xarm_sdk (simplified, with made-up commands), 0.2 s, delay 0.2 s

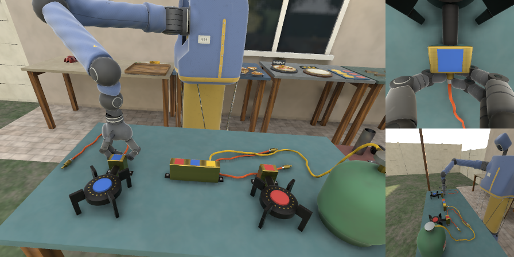R 693 -413 40, -2 0 -100, -15 -99 0, 10, tips 0 -17 158, 15 16 160, -15 15 160. Base. Camera 1338 -171 575, -86 6 -51, 4 100 4
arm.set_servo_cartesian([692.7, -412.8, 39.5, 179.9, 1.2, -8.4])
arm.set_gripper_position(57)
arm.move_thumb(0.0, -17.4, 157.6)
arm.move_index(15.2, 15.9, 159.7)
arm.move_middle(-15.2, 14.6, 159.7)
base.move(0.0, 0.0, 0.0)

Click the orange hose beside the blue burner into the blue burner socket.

arm.set_servo_cartesian([692.9, -412.2, 39.9, 179.9, 1.2, -8.2])
arm.set_gripper_position(155)
arm.move_thumb(0.0, -25.9, 159.1)
arm.move_index(15.2, 25.2, 160.4)
arm.move_middle(-15.2, 23.8, 160.1)
base.move(-0.1, 0.0, 0.0)
